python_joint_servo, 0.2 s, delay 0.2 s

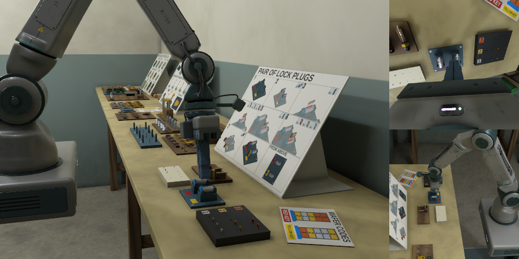R joints 0 24 -24 124 -6 29 -17, 441 -194 61, 0 -24 -97, 1 -97 24, 1. Torso joints 502. Camera 205 -948 331, 27 94 -22, 96 -27 0
arm.servo_j([-0.004, 0.427, -0.420, 2.160, -0.108, 0.502, -0.291])
arm.gripper.move(0.001)
torso.move(0.502)

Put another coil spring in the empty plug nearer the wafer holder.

arm.servo_j([-0.072, 0.472, -0.483, 2.171, -0.170, 0.440, -0.211])
arm.gripper.move(0.000)
